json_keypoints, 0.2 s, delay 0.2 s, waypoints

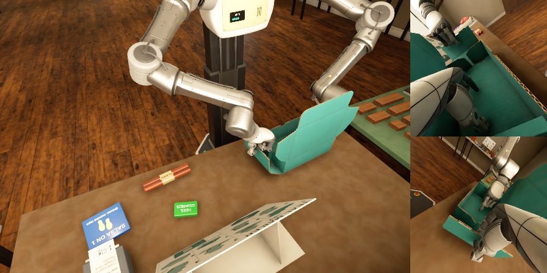R 564 -168 898, 0 -2 -100, -6 100 -2, 0, tips 17 34 122, 21 48 121, 7 48 68, -11 45 61. L 543 69 818, 1 -1 -100, -18 98 -1, 46, tips 12 -8 134, 16 -93 136, 7 -47 79, -11 -44 70. Base. Camera 1080 -538 1595, -68 21 -70, 37 93 -8
{"right": {"points": [563.9, -165.1, 1017.6, 564.9, -177.9, 897.9, 563.7, -158.0, 897.4], "thumb": [16.9, 33.6, 122.0], "index": [21.2, 48.4, 120.8], "middle": [7.0, 47.7, 68.3], "ring": [-10.8, 45.5, 60.5]}, "left": {"points": [541.4, 69.4, 938.4, 536.8, 100.9, 818.1, 548.9, 36.2, 818.7], "thumb": [11.6, -7.9, 134.1], "index": [16.0, -92.8, 136.0], "middle": [6.9, -47.1, 79.0], "ring": [-11.0, -43.9, 69.7]}, "base": [0.0, 0.0, 0.000]}

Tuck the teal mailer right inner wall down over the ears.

{"right": {"points": [562.5, -139.2, 1035.0, 563.0, -153.8, 915.5, 561.8, -133.8, 914.7], "thumb": [17.9, 44.6, 118.0], "index": [23.4, 40.2, 114.7], "middle": [7.0, 48.8, 67.8], "ring": [-10.8, 46.2, 60.3]}, "left": {"points": [538.9, 74.7, 923.8, 533.2, 107.4, 803.0, 546.4, 36.6, 804.7], "thumb": [10.8, -4.4, 134.5], "index": [15.9, -97.2, 135.7], "middle": [6.9, -47.1, 79.1], "ring": [-11.0, -43.9, 69.8]}, "base": [0.0, 0.1, 0.000]}
